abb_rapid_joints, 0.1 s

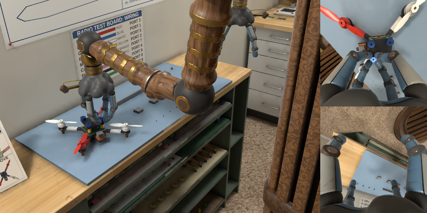R joints 71 46 -89 105 47 -101 -60, 602 -353 1061, 0 0 -100, 0 100 0, 195, tips 0 -110 179, 109 0 179, 0 109 179, -109 0 179. L joints -26 9 42 98 -6 -105 -160, 579 339 953, 0 0 -100, 79 61 0, 16, tips 0 17 179, 18 0 179, 0 -18 179, -17 0 178. Torso joints 632. Base. Camera -449 736 1598, 73 -47 -49, -55 -83 -3
T_ROB_R: MoveAbsJ [70.6,45.6,-89.3,104.7,46.7,-100.7,-60.5], vmax, fine, tool0;
T_ROB_R: g_MoveTo 195.4;
T_ROB_R: Set_thumb [0.0,-109.6,178.9];
T_ROB_R: Set_index [109.4,0.0,179.0];
T_ROB_R: Set_middle [0.0,109.4,179.0];
T_ROB_R: Set_ring [-109.4,0.0,179.0];
T_ROB_L: MoveAbsJ [-25.6,9.0,41.7,98.0,-6.0,-104.7,-159.6], vmax, fine, tool0;
T_ROB_L: g_MoveTo 15.8;
T_ROB_L: Set_thumb [0.0,16.9,178.8];
T_ROB_L: Set_index [18.0,0.0,178.9];
T_ROB_L: Set_middle [0.3,-18.5,178.7];
T_ROB_L: Set_ring [-17.4,0.4,178.3];
Set_torso [631.6];
Set_base [0.0,0.0,0.0];

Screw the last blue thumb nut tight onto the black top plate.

T_ROB_L: MoveAbsJ [-25.2,8.6,41.3,98.5,-5.3,-104.6,-163.4], vmax, fine, tool0;
T_ROB_L: Set_thumb [0.0,17.9,178.8];
T_ROB_L: Set_index [19.0,0.0,178.9];
T_ROB_L: Set_middle [0.3,-19.5,178.7];
T_ROB_L: Set_ring [-18.4,0.4,178.2];
Set_base [-0.1,0.1,0.0];
